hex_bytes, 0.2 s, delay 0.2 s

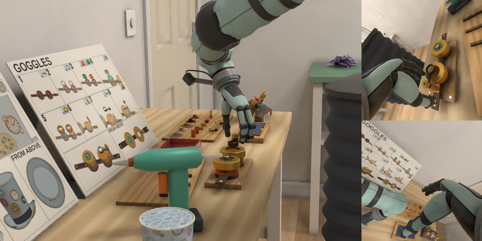R 129 -32 1240, 0 100 0, -81 0 58, 81, tips 13 -10 103, 18 89 104, 3 90 105. L 117 303 1171, 0 100 0, -52 0 86, 50, tips 13 -8 104, 20 -71 105, 6 -71 105. Camera 374, -1 22 98, 100 3 0

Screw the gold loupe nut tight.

8008008008008008000008008008008008008008008008008028027ED7FD808379BDA8007FA801801810801800813801
